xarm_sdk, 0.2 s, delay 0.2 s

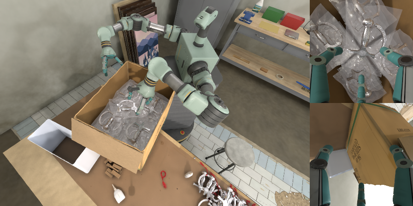R 570 64 292, -16 76 -63, -58 44 69, 142, tips 0 -82 147, 71 41 147, -71 41 147. L 422 344 322, 33 13 -93, 75 -63 18, 101, tips 0 58 147, 51 -29 146, -51 -29 146. Camera 459 769 940, -16 -56 -81, -99 13 11
right.set_servo_cartesian([570.0, 64.3, 291.6, 132.4, 22.0, -149.6])
right.set_gripper_position(850)
right.move_thumb(0.0, -81.8, 146.7)
right.move_index(70.7, 40.8, 146.7)
right.move_middle(-70.7, 40.8, 146.7)
left.set_servo_cartesian([421.7, 343.9, 322.3, 168.9, -17.9, 53.3])
left.set_gripper_position(602)
left.move_thumb(0.0, 58.2, 146.5)
left.move_index(50.6, -29.2, 146.4)
left.move_middle(-50.6, -29.0, 146.2)

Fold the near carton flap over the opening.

left.set_servo_cartesian([407.4, 338.9, 362.7, 169.0, -17.9, 53.3])
left.move_thumb(0.0, 58.0, 146.5)
left.move_index(51.2, -29.7, 146.7)
left.move_middle(-50.9, -29.5, 146.3)
